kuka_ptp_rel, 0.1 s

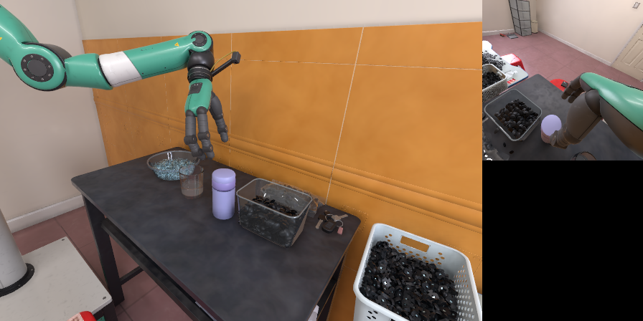R joints -56 36 68 -38 -108 121, 569 465 223, 26 18 -95, 35 -93 -8, 90, tips 21 2 153, 30 113 155, 5 113 154. Camera 980 58 428, -57 72 -40, 77 63 3

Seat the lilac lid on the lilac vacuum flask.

PTP_REL {A1 -0.03, A2 -0.02, A3 0.36, A4 -0.07, A5 -0.29, A6 -0.21}
GRIP(89.8)
